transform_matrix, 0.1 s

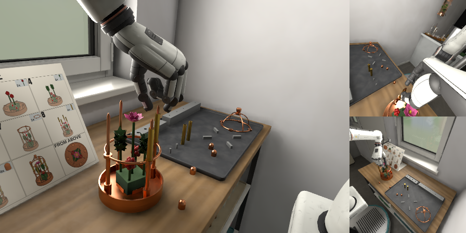R 526 17 223, 11 -23 -97, -87 -50 2, 10, tips 21 44 176, 22 89 178, 9 62 105, -14 57 94, -30 55 84. Base. Camera 228 486 412, 44 -82 -36, -86 -50 11
matrix: 0.487 -0.867 0.106 0.526 -0.837 -0.498 -0.225 0.017 0.248 0.021 -0.969 0.223; gripper: 0.010; thumb: 0.021 0.044 0.176; index: 0.022 0.089 0.178; middle: 0.009 0.062 0.105; ring: -0.014 0.057 0.094; little: -0.030 0.055 0.084
base: 0.000 0.000 0.000

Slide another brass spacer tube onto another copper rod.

matrix: 0.479 -0.871 0.106 0.526 -0.839 -0.490 -0.235 0.007 0.257 0.024 -0.966 0.220; gripper: 0.013; thumb: 0.022 0.040 0.177; index: 0.021 0.093 0.178; ring: -0.014 0.058 0.094
